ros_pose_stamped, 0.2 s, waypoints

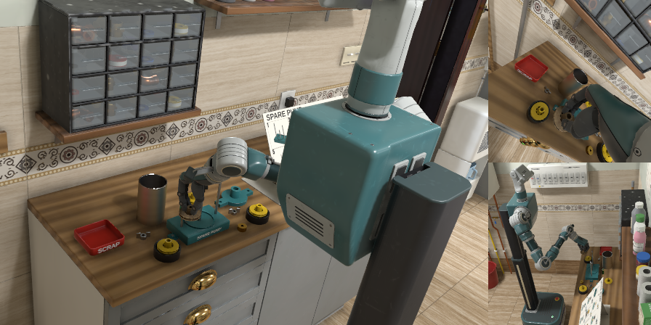R 466 -11 1001, 1 -1 -100, 100 0 1, 10, tips 15 33 124, 24 56 126, 7 59 125, -10 43 56, -22 42 51. Base. Camera -349 691 1721, 60 -65 -47, -66 -73 15
pose: {position: {x: 0.4658, y: -0.0113, z: 1.0007}, orientation: {x: 0.706, y: 0.709, z: -0.001, w: 0.007}}
gripper: {position: 0.0099}
thumb: {thumb_x: 0.0147, thumb_y: 0.0327, thumb_z: 0.1241}
index: {index_x: 0.0241, index_y: 0.0560, index_z: 0.1256}
middle: {middle_x: 0.0069, middle_y: 0.0592, middle_z: 0.1254}
ring: {ring_x: -0.0101, ring_y: 0.0431, ring_z: 0.0556}
little: {little_x: -0.0221, little_y: 0.0424, little_z: 0.0507}
base: {forward: 0.0000, left: 0.0000, turn_left: 0.000}

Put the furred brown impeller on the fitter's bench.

pose: {position: {x: 0.4893, y: 0.0315, z: 0.9692}, orientation: {x: 0.703, y: 0.711, z: 0.000, w: 0.004}}
gripper: {position: 0.0000}
thumb: {thumb_x: 0.0160, thumb_y: 0.0474, thumb_z: 0.1193}
index: {index_x: 0.0224, index_y: 0.0485, index_z: 0.1229}
middle: {middle_x: 0.0064, middle_y: 0.0521, middle_z: 0.1223}
ring: {ring_x: -0.0103, ring_y: 0.0435, ring_z: 0.0556}
little: {little_x: -0.0217, little_y: 0.0424, little_z: 0.0506}
base: {forward: -0.0002, left: 0.0001, turn_left: 0.000}
